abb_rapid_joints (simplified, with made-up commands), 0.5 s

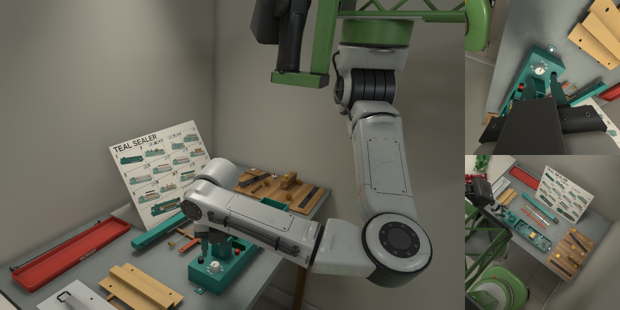R joints -121 58 97 113 -69 -89 -124, 564 260 117, 16 -17 -97, 75 66 0, 32. Torso joints 482. Base. Camera 208 761 617, 49 -79 -37, -84 -54 3
MoveAbsJ [-121.0,58.3,96.9,113.5,-69.4,-88.8,-124.2], v10, fine, tool0;
g_MoveTo 31.6;
Set_torso [481.5];
Set_base [0.0,0.0,0.0];

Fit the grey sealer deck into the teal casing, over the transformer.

MoveAbsJ [-107.5,66.6,94.1,96.2,-76.3,-89.5,-85.4], v150, fine, tool0;
g_MoveTo 28.9;
Set_base [-0.1,0.0,0.0];
